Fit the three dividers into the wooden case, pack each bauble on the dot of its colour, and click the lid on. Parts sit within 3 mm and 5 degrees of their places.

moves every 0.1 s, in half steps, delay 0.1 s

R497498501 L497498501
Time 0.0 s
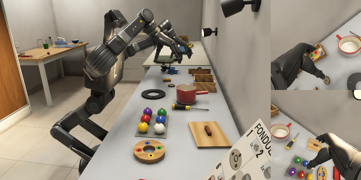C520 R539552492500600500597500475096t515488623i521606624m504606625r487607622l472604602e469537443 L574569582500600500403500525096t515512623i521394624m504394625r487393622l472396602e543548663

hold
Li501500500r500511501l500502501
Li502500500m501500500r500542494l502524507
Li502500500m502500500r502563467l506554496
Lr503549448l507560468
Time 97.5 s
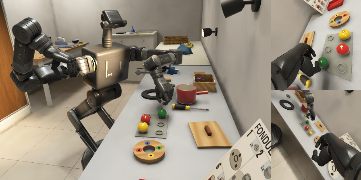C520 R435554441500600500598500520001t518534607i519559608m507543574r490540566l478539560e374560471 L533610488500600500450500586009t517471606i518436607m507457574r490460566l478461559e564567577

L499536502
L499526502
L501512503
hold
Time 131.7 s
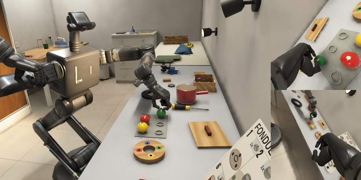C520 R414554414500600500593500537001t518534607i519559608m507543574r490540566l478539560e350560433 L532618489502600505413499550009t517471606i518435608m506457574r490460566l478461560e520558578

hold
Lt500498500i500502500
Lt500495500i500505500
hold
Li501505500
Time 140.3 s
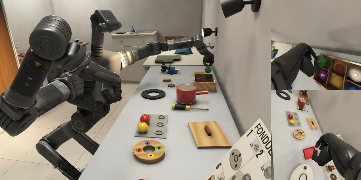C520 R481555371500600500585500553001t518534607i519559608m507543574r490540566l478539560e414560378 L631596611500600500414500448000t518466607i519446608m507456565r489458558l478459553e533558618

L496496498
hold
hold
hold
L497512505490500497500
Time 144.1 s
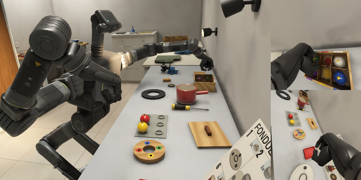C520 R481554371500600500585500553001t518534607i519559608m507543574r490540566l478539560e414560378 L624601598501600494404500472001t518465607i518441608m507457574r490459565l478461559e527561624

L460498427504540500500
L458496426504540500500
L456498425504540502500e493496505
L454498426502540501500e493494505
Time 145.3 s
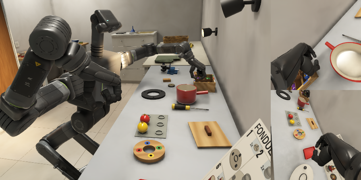C520 R481555371500600500585500553001t518534607i519559608m507543574r490540566l478539560e414560378 L595601553500600500414500550001t518465607i518441608m507457574r490460566l479461559e524562626

L427498413499540502500e519490485
L420498412498540499500e520488481
L419498414498538499500e520486481
L419498416500538500500
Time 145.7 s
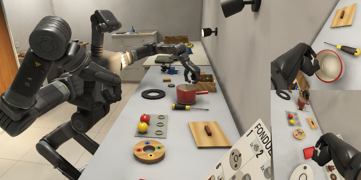C520 R481555371500600500585500553001t518534607i519559608m507543574r490540566l478539560e414560378 L578601534500600500432500574001t518465607i518441608m507457574r490460566l479461559e528560623

L418496418499536502500
L415500419499534502500
L413500418497532501500
L414498420498530499500
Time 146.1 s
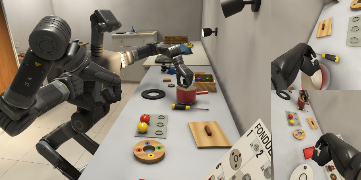C520 R481555371500600500585500553001t518534607i519559608m507543574r490540566l478539560e414560378 L564601520500600500449500586001t518465607i518441608m507457574r490460566l479461559e533558618

L413498422500530500500e542482445
L411496423500528500500e543478439
L410498425499528502500e543480430
L407498426499526502500e543482425
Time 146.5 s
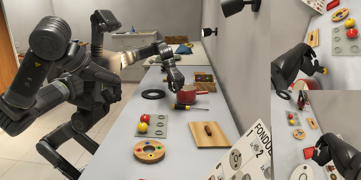C520 R481555371500600500585500553001t518534607i519559608m507543574r490540566l478539560e414560378 L547601504500600500467500594001t518465607i518441608m507457574r490460566l479461559e541556608

L408498429499524502500
L407496430498522499500
L406498432498522499500
L408498433498522499500e528482396
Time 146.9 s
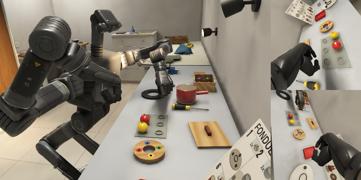C520 R481555371500600500585500553001t518534607i519559608m507543574r490540566l478539560e414560378 L529601490500600500483500598001t518465607i518441608m507457574r490460566l479461559e549552591

L412498435499522502500e520478394
L422498442499518502500e514484402
L436498453500516500500e509490418
L459498471498510499500e504496446
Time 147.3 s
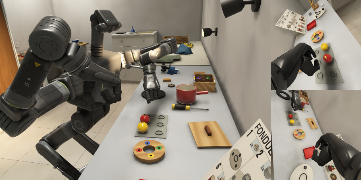C520 R481555371500600500585500553001t518534607i519559608m507543574r490540566l478539560e414560378 L512601476500600500497500600001t518465607i518441608m507457574r490460566l479461559e554548567

L479496488
L494496499
hold
hold
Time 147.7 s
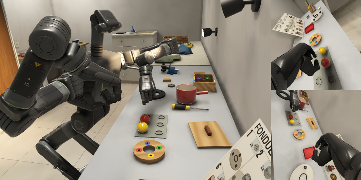C520 R481555371500600500585500553001t518534607i519559608m507543574r490540566l478539560e414560378 L509601474500600500499500600001t518465607i518441608m507457574r490460566l479461559e554548564

hold
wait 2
L500500504
hold
hold
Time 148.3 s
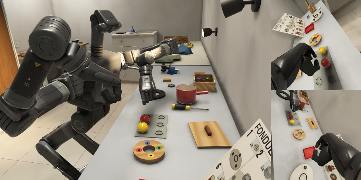C520 R481555371500600500585500553001t518534607i519559608m507543574r490540566l478539560e414560378 L509601474500600500499500600001t518465607i518441608m507457574r490460566l479461559e554548565

hold
L500524500t500504500i500497500
L499548497t500506501i499495500
L498552499
L500538500t500503500
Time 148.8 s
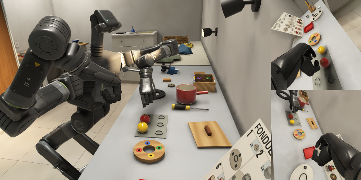C520 R481555371500600500585500553001t518534607i519559608m507543574r490540566l478539560e414560378 L509605474500600500499500600005t518468607i518438608m507457574r490460566l479461559e555551564

L499534502t500501499i500499500
L496540503
L498536504500500500500
L499526502
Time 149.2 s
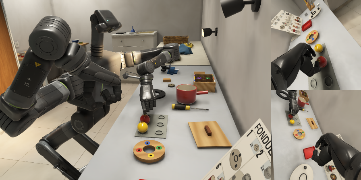C520 R481555371500600500585500553001t518534607i519559608m507543574r490540566l478539560e414560378 L509613474500600500499500600009t518470606i518436608m507457574r490460566l479461559e556557562

L500512500
L499504502
hold
hold
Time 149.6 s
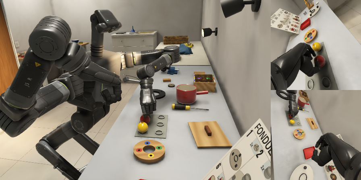C520 R481555371500600500585500553001t518534607i519559608m507543574r490540566l478539560e414560378 L509617474500600500499500600009t518470606i518436608m507457574r490460566l479461559e556560562

Lt500495500i501505500
hold
Li500505500
Li500505500
Lt500499500i500505500
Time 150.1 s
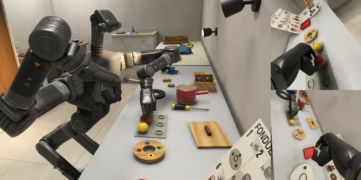C520 R481555371500600500585500553001t518534607i519559608m507543574r490540566l478539560e414560378 L509617474500600500499500600002t518466606i518440608m507457574r490460566l479461559e556560562

Lt500498500i501505500
Lt500502500i500501500
Lt500499498i500502498m500500499r500500499l500500499
Lt500497498i500503497m500500497r500500497l500500497
